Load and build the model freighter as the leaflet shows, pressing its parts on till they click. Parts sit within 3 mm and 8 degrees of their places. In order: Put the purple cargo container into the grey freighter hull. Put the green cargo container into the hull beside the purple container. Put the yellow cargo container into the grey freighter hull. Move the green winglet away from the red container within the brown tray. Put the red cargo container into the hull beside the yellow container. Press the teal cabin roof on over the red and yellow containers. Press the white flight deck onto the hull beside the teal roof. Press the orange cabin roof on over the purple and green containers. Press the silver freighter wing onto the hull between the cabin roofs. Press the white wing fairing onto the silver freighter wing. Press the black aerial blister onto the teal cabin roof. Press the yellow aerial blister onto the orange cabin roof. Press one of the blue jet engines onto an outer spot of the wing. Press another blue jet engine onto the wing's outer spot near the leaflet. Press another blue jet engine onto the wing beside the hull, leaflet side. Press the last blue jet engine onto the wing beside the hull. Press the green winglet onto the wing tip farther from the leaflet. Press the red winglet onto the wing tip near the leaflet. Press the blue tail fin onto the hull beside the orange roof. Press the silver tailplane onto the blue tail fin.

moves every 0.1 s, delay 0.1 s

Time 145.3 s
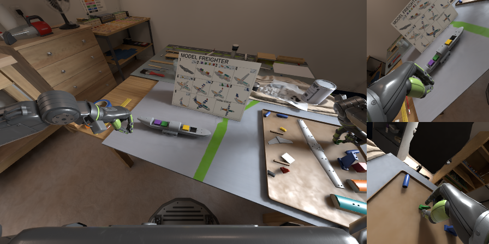C549 R686622330509600499593491463006t515532624i516562626m506543571r490541562l479539557e626561270 L445598324501600500446500416000t515459624i524451625m506450625r490459561l479460555e370549257 E500549

R499478500m500500502r500500502
R499476500
R499479500m500501502r500499501l500500501
R499484499r500499501
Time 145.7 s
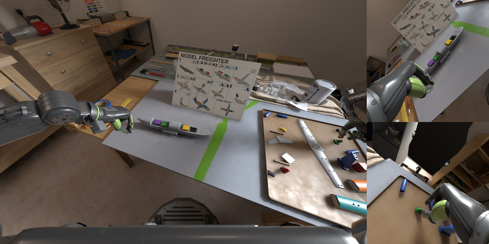C549 R686614330509600499593491463006t515532624i516562626m507543573r490541564l478539559e627559269 L445598324501600500446500416000t515459624i524451625m506450625r490459561l479460555e370549258 E500549

R499490499r500499501
hold
hold
hold
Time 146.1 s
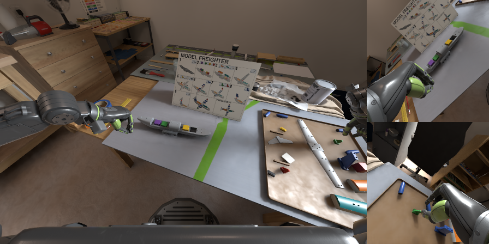C549 R686610330509600499593491463006t515532624i516562626m507544575r490540566l478539559e628557269 L445598324501600500446500416000t515459624i524451625m506450625r490459561l479460555e370549258 E500549

Rt500499500i500502500
Rt500490502i500513502m499501511
Rt500475502i500527502m498510531
Rt500464500i504535500m498538546
Rt500467497i507529497m498557537
Rm502544516
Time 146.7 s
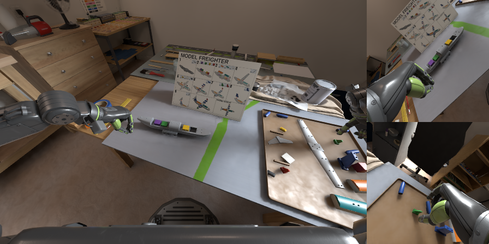C549 R686610330509600499593491463050t515508627i517589628m504556609r490540566l478539559e628557269 L445598324501600500446500416000t515459624i524451625m506450625r490459561l479460555e370549258 E500549

Ri504507498m502527501
hold
hold
hold
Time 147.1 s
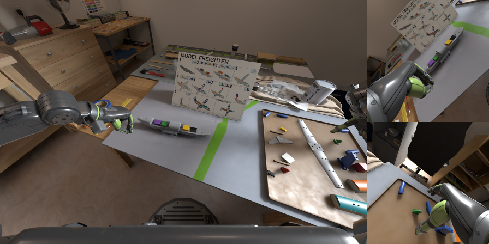C549 R686610330509600499593491463096t515488623i523606624m506605625r490540566l478539559e628557269 L445598324501600500446500416000t515459624i524451625m506450625r490459561l479460555e370549258 E500549

R499493499t500514501i500487501m500489500
R499486499t500516501i500484501m500487500
R500480500t500514500i500487500m500487500
R500478500t500512500i500488500m501488500
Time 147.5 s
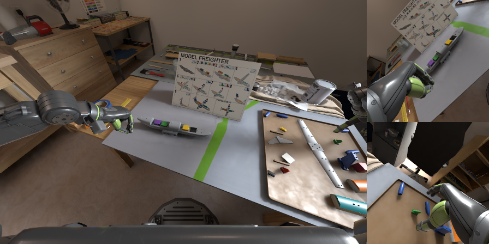C549 R686608330509600499593491463081t515500624i523594625m506597625r490540566l478539559e628557268 L445598324501600500446500416000t515459624i524451625m506450625r490459561l479460555e370549257 E500549

R499480500t500515500i500487500m501488500
R499485499t500514500i500488500m500488500
R499492499t500505500i500494500m500488500
Rt500502500i500495500m500495500
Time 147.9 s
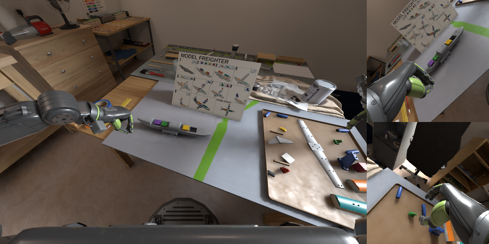C549 R686600330509600499593491463049t515516624i523578625m507582625r490540566l478539559e628554268 L445598324501600500446500416000t515459624i524451625m506450625r490459561l479460555e370549258 E500549

Rt500502500m500495500
Rt500503500
R499498500t500502500m500498500l501500500
B500500499
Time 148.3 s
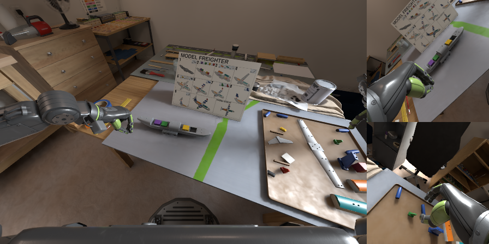C549 R686599330509600499593491463039t515519624i523574625m506574625r490540566l478539559e628554268 L445598324501600500446500416000t515459624i524451625m506450625r490459561l479460555e370549258 E500549

Rt500503500i500498500m500498500 B500502491
Rt500499500i501500500m500501500 B501507475
Rt500501500m500501500 B502511458
Rt500499500m500501500 B503514446
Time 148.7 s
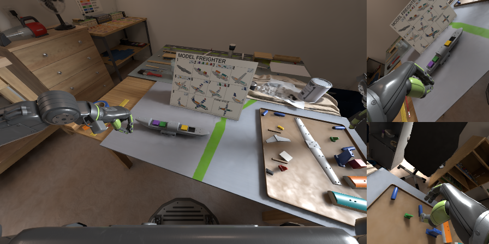C549 R685600330509600499593491463036t515521624i524572625m506572625r490540566l479539559e627554268 L445598324500600500446500416000t515459624i524451625m506450625r490459561l479460555e369549257 E500549

B504516438
Ri500499500 B504517435
B504516438
B503514447
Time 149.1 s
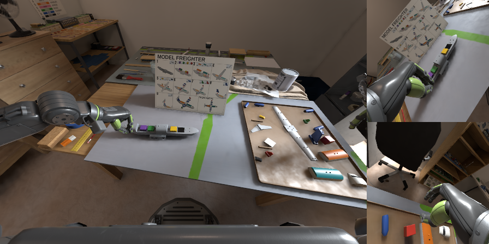C549 R686599330509600499592491463038t515520624i524573625m506573625r490540566l479539559e628554268 L445598324501600500446500416000t515459624i524451625m506450625r490459561l479460555e370549257 E500549

B502510460
B501506476
hold
hold
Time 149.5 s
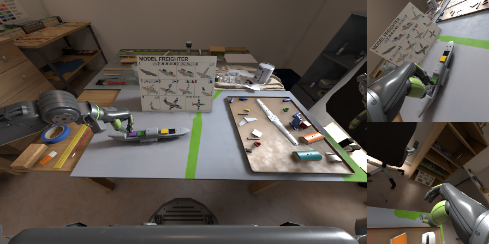C549 R686599330509600499593491463038t515520624i524572625m506573625r490540566l479539559e629554268 L445598324501600500446500416000t515459624i524451625m506450625r490459561l479460555e370549258 E500549

hold
hold
hold
R492498507500494501500
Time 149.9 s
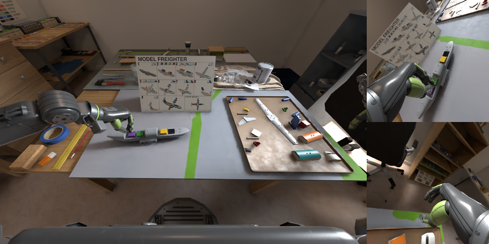C549 R686599330509600499593491463038t515520624i524572625m506573625r490540566l479539559e628554268 L445598324500600500446500416000t515459624i524451625m506450625r490459561l479460555e370549258 E500549

R484498515499488502500
R475499525499481502500
R467499534499474503500
R462499540499469505500
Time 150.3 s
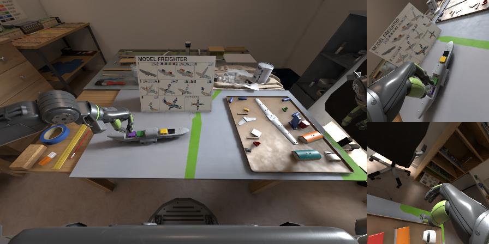C549 R679599336507600499598493480038t515520624i524572625m506573625r490540566l479539559e628554268 L445598324501600500446500416000t515459624i524451625m506450625r490459561l479460555e370549258 E500549

R460500542499468505500
R467508534500474504500
R478516523501482502500
R489520511501491501500
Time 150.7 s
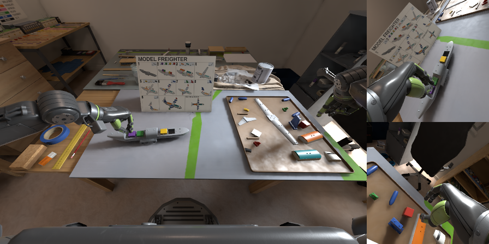C549 R663601353501600499597499524038t515520624i524572625m506573625r490540566l479539559e627555271 L445598324501600500446500416000t515459624i524451625m506450625r490459561l479460555e370549257 E500549

R497518502
R500511498
R500502499500500500500
hold
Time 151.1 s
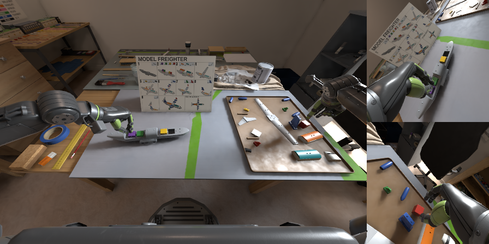C549 R660609356500600500595500532038t515520624i524572625m506573625r490540566l479539559e626558272 L445598324501600500446500416000t515459624i524451625m506450625r490459561l479460555e370549257 E500549

R499498499
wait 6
R500499499
hold
hold
hold
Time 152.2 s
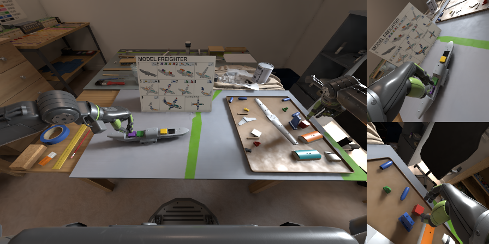C549 R661609356500600500595500532038t515520624i524572625m506573625r490540566l479539559e626558272 L445598324501600500446500416000t515459624i524451625m506450625r490459561l479460555e370549257 E500549

R500506499
R500514498
R500519498e500503500
R500521499e499502501
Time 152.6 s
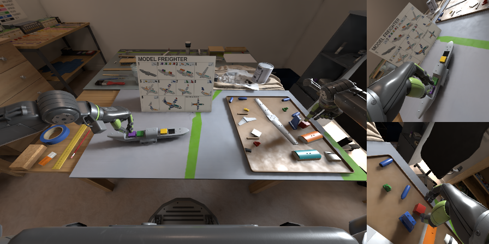C549 R661613356500600500595500532038t515520624i524572625m506573625r490540566l479539559e626559271 L445598324501600500446500416000t515459624i524451625m506450625r490459561l479460555e370549257 E500549

R500517499e499503502
R499512499e499503500
R499505499e499505500
Re500501500
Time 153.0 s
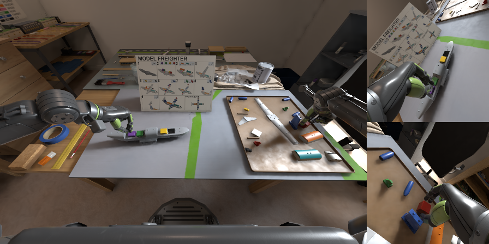C549 R661620356500600500595500532038t515520624i524572625m506573625r490540566l479539559e626560272 L445597324501600500446500416000t515459624i524451625m506450625r490459561l479460555e370549257 E500549

R500499499
hold
hold
Rt500505500i500495500m500495500
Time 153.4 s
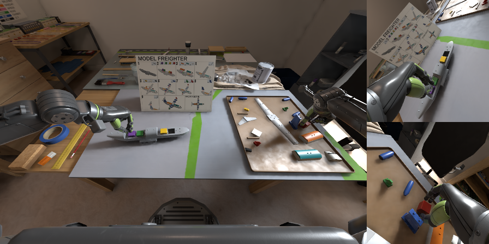C549 R661620356500600500595500532038t515520624i524572625m506573625r490540566l479539559e626560272 L445597324501600500446500416000t515459624i524451625m506450625r490459561l479460555e370549257 E500549

hold
Rt500505500i500495500m500495500
Rt500504500i500495500m500495500
Rt500504500i500495500m500495500
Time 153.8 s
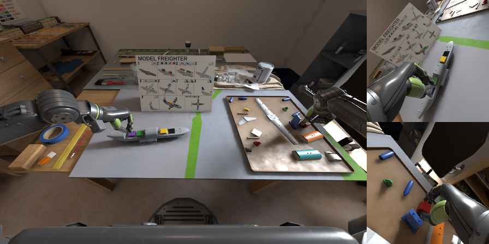C549 R661620356500600500595500532027t515525624i524567625m506568625r490540566l479539559e626560272 L445597324501600500446500416000t515459624i524451625m506450625r490459561l479460555e370549257 E500549

Rt500499500i499500500m500498500
Rt500505499i499498499m500499499
Rt501512497i499495498m500497498r500500497l500500498
Rt501516496i499493498m500495498
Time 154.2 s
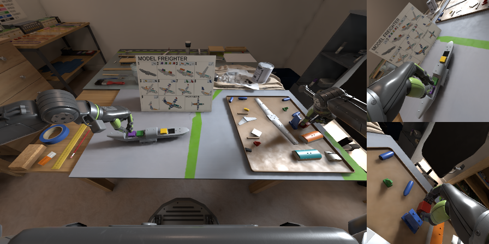C549 R661620356500600500595500532025t515526624i524566625m506566625r490540566l479539559e626560272 L445597324501600500446500416000t515459624i524451625m506450625r490459561l479460555e370549257 E500549

Rt501514496m499494498r500500497l501500497
R499497500i499493498m499493498r500500497
R499493500l501501498
R500489499r500500497l500500498
